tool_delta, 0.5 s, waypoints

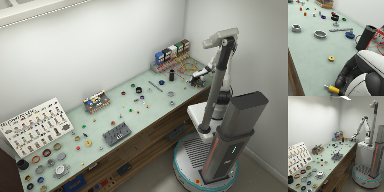R 419 1293 1336, -8 95 -30, -96 0 26, 6, tips 25 47 154, 25 86 156, 9 62 106, -14 57 94, -30 55 85. Base. Camera 2110, -5 72 69, 100 7 0

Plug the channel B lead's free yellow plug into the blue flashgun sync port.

R500500501500500500494t499507501i500492501m500500500r500501500l501500500 B500500500
